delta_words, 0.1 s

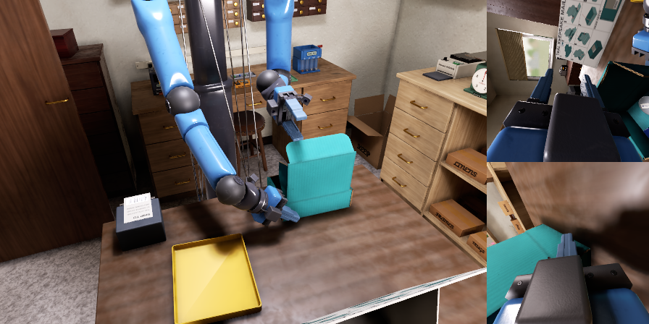R 111 646 711, 76 62 21, -59 79 -17, 0. L 121 384 756, 27 20 -94, -6 98 19, 56. Base. Camera 1536, -3 54 84, 100 5 0

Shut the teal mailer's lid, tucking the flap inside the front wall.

R right 0 L left 2 down 21 away 10 cw 1 open 1 B500500500
